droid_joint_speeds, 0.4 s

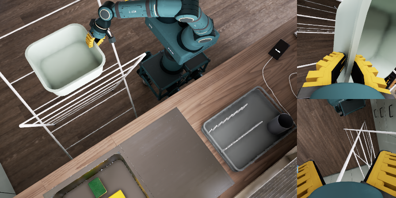R joints -26 -8 0 114 -18 84 43, 344 -152 1306, 0 0 -100, 22 97 0, 87. L joints -24 30 10 91 -51 51 -33, 609 -21 1233, 53 0 -85, 85 1 53, 5. Torso joints 165. Camera 848 703 2365, -25 -28 -93, -82 57 5

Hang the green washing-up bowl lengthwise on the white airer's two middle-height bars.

[0.00, 0.00, 0.00, 0.00, 0.00, 0.00, 0.00, 0.00, -0.03, 0.11, -0.11, 0.19, -0.19, -0.24, 0.26, 1.00, 0.000]
